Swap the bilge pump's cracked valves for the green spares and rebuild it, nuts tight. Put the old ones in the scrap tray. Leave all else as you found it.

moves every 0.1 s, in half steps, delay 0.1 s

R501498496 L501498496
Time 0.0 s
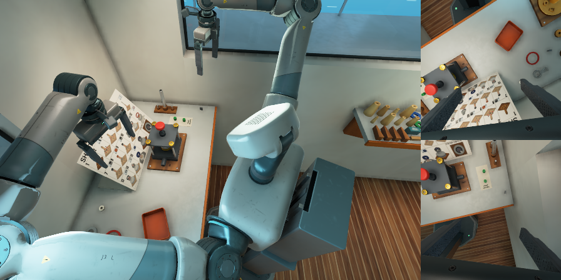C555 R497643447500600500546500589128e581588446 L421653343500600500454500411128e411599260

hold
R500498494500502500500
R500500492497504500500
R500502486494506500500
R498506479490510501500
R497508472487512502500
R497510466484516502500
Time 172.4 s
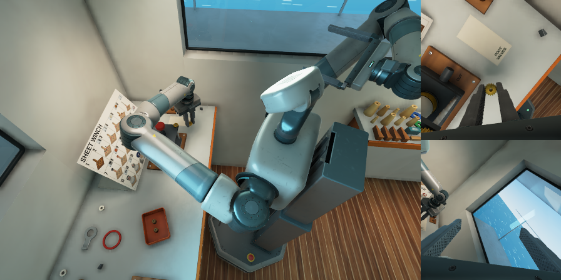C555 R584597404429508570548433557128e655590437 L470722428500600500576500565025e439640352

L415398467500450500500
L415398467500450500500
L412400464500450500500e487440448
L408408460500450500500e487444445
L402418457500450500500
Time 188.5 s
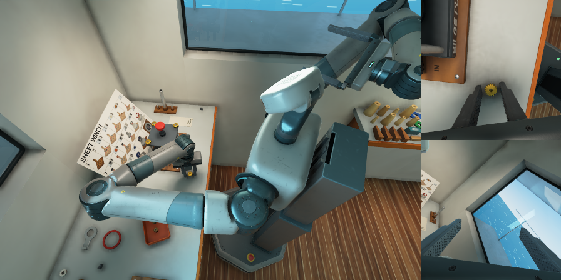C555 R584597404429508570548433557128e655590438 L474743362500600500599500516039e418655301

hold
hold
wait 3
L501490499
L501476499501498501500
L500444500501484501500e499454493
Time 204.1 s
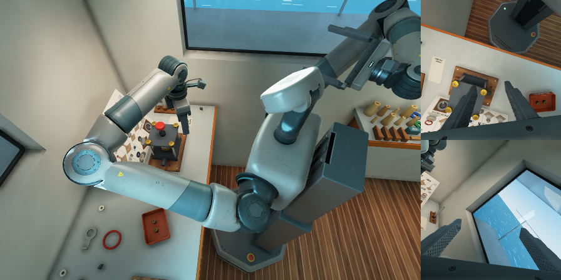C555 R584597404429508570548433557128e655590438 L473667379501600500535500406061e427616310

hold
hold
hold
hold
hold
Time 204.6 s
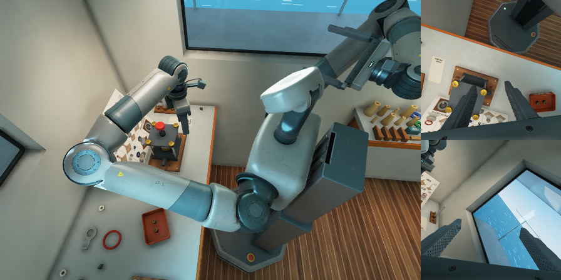C555 R584597404429508570548433557128e655590438 L473667379501600500535500406061e427616310

done
